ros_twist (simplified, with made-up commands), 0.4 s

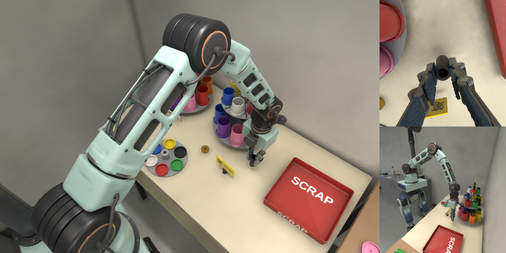R 558 60 75, 0 -1 -100, 11 -99 1, 21. Base. Camera 114 -249 905, 33 53 -78, 81 -58 -6

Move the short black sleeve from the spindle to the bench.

twist: {linear: {x: -0.004, y: 0.001, z: -0.037}, angular: {x: 0.00, y: 0.00, z: 0.00}}
gripper: {position: 0.010}
cmd_vel: {linear: {x: 0.000, y: 0.000}, angular: {z: 0.000}}
